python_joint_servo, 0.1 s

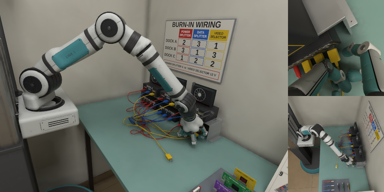R joints 36 47 90 -129 -26 -84, 670 -339 826, 53 3 -85, -85 -8 -53, 39, tips 0 28 100, 25 -1 143, 16 22 108, -16 22 108, -22 -3 144. Torso joints 633. Base. Camera 16 -758 1305, 56 75 -36, 81 -58 6
arm.servo_j([0.629, 0.826, 1.569, -2.256, -0.451, -1.468])
arm.gripper.move(0.039)
arm.move_thumb(0.000, 0.028, 0.100)
arm.move_index(0.025, -0.001, 0.143)
arm.move_middle(0.016, 0.022, 0.108)
arm.move_ring(-0.016, 0.022, 0.108)
arm.move_little(-0.022, -0.003, 0.144)
torso.move(0.633)
base.move(0.000, 0.000, 0.000)

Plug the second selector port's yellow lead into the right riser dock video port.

arm.servo_j([0.627, 0.827, 1.570, -2.255, -0.449, -1.469])
arm.gripper.move(0.038)
arm.move_index(0.025, 0.000, 0.143)
arm.move_little(-0.014, 0.004, 0.144)
